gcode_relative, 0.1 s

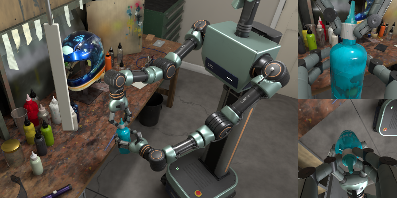R 659 -55 1000, -4 18 -98, -100 -6 3, 14, tips 0 -15 144, 12 16 146, -12 16 146. L 654 -40 946, 16 -98 -15, -99 -17 1, 55, tips 0 37 145, 12 -34 146, -12 -34 146. Camera 1066 714 1845, -46 -64 -62, -84 53 7

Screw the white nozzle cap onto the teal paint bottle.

T1 G91 G1 X0.0 Y0.2 Z-1.1 A0.0 B0.0 C0.0 S0.0
T2 G91 G1 X0.0 Y0.0 Z0.0 A0.0 B0.0 C0.0 S39.6
